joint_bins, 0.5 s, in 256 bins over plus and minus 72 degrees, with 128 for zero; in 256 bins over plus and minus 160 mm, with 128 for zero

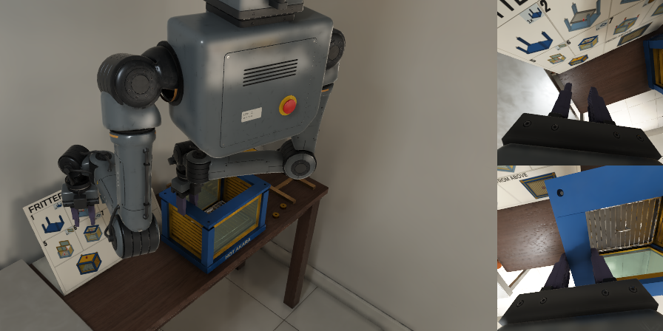R joints -2 4 -62 95 66 -91 160, 257 2 211, 0 0 -100, 27 -96 0, 40. L joints -17 7 -5 112 52 -97 115, 310 310 249, 0 0 -100, -34 -94 0, 32. Torso joints 777. Base. Camera -782 560 1195, 66 -50 -57, -56 -82 7

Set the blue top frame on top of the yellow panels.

121 123 139 124 123 136 122 164 128 128 128 128 128 128 128 88 128 128 128 128
